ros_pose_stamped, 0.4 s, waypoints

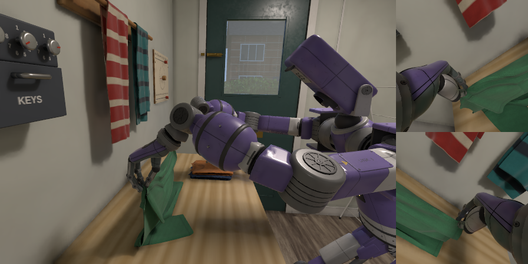R 727 -176 179, 8 0 -100, 100 1 8, 0, tips 15 44 122, 24 54 125, 4 55 124, -12 50 122. L 731 188 184, 8 0 -100, -100 0 -8, 0, tips 16 -43 123, 24 -55 125, 4 -54 125, -13 -50 122. Base. Camera 549 709 449, 7 -97 -21, -100 -7 2
right_pose: {position: {x: 0.7270, y: -0.1762, z: 0.1787}, orientation: {x: 0.704, y: 0.709, z: 0.028, w: 0.029}}
right_gripper: {position: 0.0000}
right_thumb: {thumb_x: 0.0151, thumb_y: 0.0439, thumb_z: 0.1224}
right_index: {index_x: 0.0243, index_y: 0.0537, index_z: 0.1251}
right_middle: {middle_x: 0.0045, middle_y: 0.0545, middle_z: 0.1244}
right_ring: {ring_x: -0.0122, ring_y: 0.0498, ring_z: 0.1218}
left_pose: {position: {x: 0.7309, y: 0.1882, z: 0.1837}, orientation: {x: -0.708, y: 0.705, z: -0.029, w: 0.030}}
left_gripper: {position: 0.0000}
left_thumb: {thumb_x: 0.0161, thumb_y: -0.0429, thumb_z: 0.1227}
left_index: {index_x: 0.0242, index_y: -0.0550, index_z: 0.1254}
left_middle: {middle_x: 0.0040, middle_y: -0.0541, middle_z: 0.1250}
left_ring: {ring_x: -0.0129, ring_y: -0.0496, ring_z: 0.1219}
base: {forward: 0.0000, left: 0.0000, turn_left: 0.000}

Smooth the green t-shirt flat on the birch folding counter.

right_pose: {position: {x: 0.7333, y: -0.1760, z: 0.1822}, orientation: {x: 0.704, y: 0.709, z: 0.028, w: 0.030}}
right_thumb: {thumb_x: 0.0186, thumb_y: 0.0671, thumb_z: 0.1106}
right_index: {index_x: 0.0195, index_y: 0.0393, index_z: 0.1180}
right_middle: {middle_x: 0.0048, middle_y: 0.0475, middle_z: 0.1212}
right_ring: {ring_x: -0.0122, ring_y: 0.0497, ring_z: 0.1218}
left_pose: {position: {x: 0.7377, y: 0.1881, z: 0.1872}, orientation: {x: -0.708, y: 0.705, z: -0.032, w: 0.033}}
left_thumb: {thumb_x: 0.0182, thumb_y: -0.0666, thumb_z: 0.1107}
left_index: {index_x: 0.0201, index_y: -0.0385, index_z: 0.1181}
left_middle: {middle_x: 0.0043, middle_y: -0.0466, middle_z: 0.1216}
left_ring: {ring_x: -0.0129, ring_y: -0.0496, ring_z: 0.1220}
base: {forward: 0.0000, left: 0.0002, turn_left: 0.000}
